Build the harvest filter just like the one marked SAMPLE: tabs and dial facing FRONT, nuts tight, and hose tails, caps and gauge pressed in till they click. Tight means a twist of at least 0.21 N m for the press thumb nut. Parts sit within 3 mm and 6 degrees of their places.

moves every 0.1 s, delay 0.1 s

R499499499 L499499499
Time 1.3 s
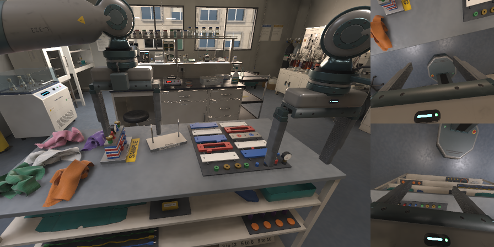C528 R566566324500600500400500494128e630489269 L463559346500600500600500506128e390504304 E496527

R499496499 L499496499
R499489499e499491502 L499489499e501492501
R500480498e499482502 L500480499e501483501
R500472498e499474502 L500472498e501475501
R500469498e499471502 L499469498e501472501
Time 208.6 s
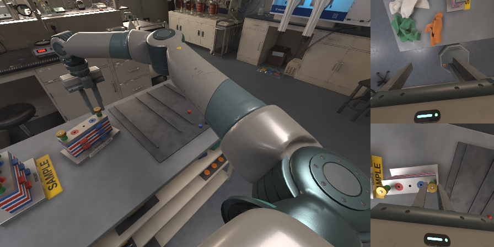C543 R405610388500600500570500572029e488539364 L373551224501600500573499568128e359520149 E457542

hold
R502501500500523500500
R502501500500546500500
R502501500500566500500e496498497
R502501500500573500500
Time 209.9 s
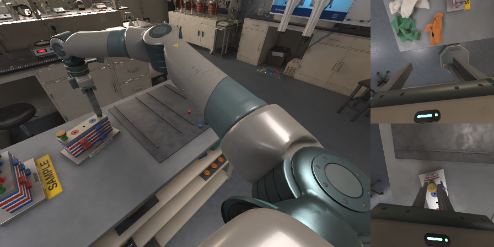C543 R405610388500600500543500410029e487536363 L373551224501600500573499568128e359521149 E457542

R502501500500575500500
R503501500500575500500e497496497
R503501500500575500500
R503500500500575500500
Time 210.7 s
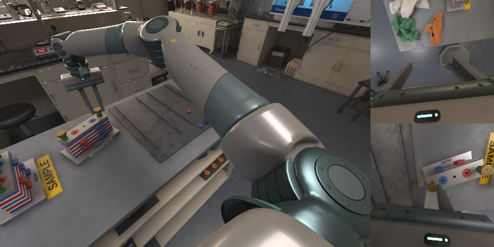C543 R405610388500600500406500465029e486532362 L373551224501600500573499568128e359521149 E457542

R503500500500576500500
R503500500500575500500
R503500500500575500500e494494495
R503500500500575500500
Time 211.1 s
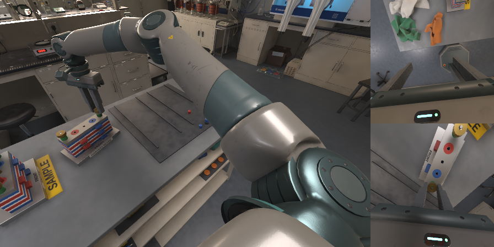C543 R405610388500600500411500546029e485529361 L373551224501600500573499568128e359520149 E457542

R503500500500575500500
R503500500500572500500e493495495
R503500500500552500500
R503500500500530500500
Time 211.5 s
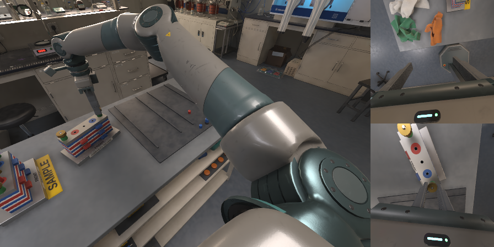C543 R405610388500600500472500596029e485526359 L373551224501600500573499568128e359520149 E457542

hold
hold
hold
hold
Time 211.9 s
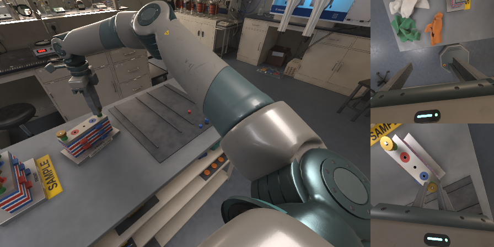C543 R405610388499600500488500599029e485526359 L373551224501600500573499568128e359520149 E457542

R503500500500500500510
hold
hold
hold
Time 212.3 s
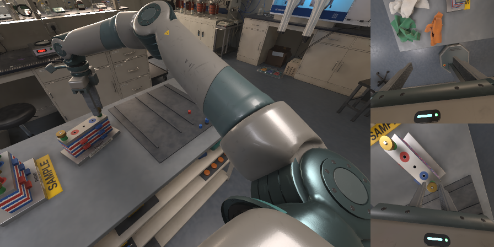C543 R405610388500600500488500599039e485526359 L373551224501600500573499568128e359520149 E457542

R501499499500488500500
R501499499500467500500e496507500
R501499500500447500500
R502499500500436500500
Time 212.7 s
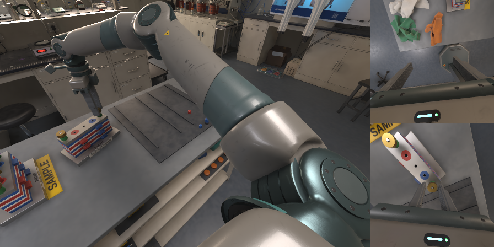C543 R405610388500600500470500595039e485527359 L373551224501600500573499568128e359521149 E457542

R502499500500431500500e499512503
R502499500500430500500
R501499500500429500500
R501499499500429500500e498510501
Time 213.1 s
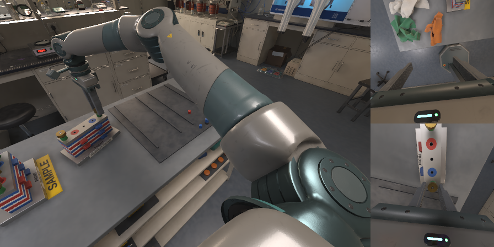C543 R405610388500600500413500549039e486530361 L373551224501600500573499568128e359520149 E457542

R502499500500429500500
R502499500500429500500
R502499500500430500500e498509501
R502499500500430500500
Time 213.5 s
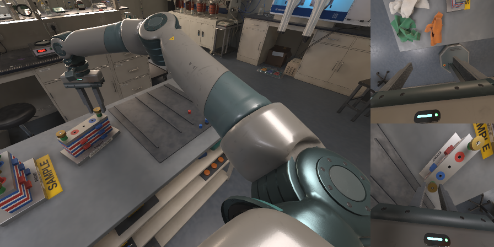C543 R405610388500600500404500473039e486532362 L373551224501600500573499568128e359520149 E457542

R501499500500430500500
R501499499500429500500e498509500
R502500499500429500500
R502499500500429500500
